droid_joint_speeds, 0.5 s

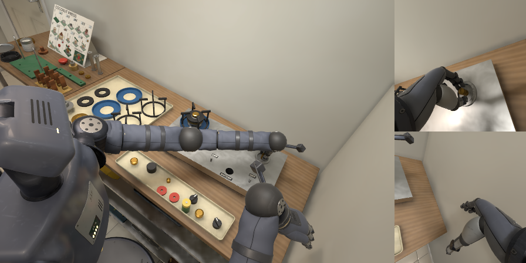R joints 85 18 -57 90 50 -103 55, 608 -59 273, 0 0 -100, 100 0 0, 96, tips 15 -12 123, 21 106 124, 4 106 125, -13 107 122, -28 104 102. L joints 74 14 -41 33 6 -93 80, 734 354 87, 0 0 -100, -25 -97 0, 21, tips 15 -28 125, 24 -65 126, 6 -65 125, -10 -40 66, -22 -39 60. Torso joints 663. Base. Camera 323 -285 871, 10 70 -71, 99 -6 9

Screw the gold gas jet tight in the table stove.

[0.00, 0.00, 0.00, 0.00, 0.00, 0.00, 0.00, 0.00, 0.000, 0.000, 0.000, 0.000, 0.000, 0.000, 0.000, 0.000, 0.000, 0.000, 0.000, 0.000, 0.000, 0.000, 0.000, -0.01, 0.01, 0.00, 0.03, 0.01, 0.01, -0.03, 1.00, -0.001, -0.010, 0.000, 0.000, 0.012, 0.000, 0.000, 0.017, 0.000, 0.000, 0.000, 0.000, 0.000, 0.000, 0.000, 0.000, 0.000, 0.000, 0.000]
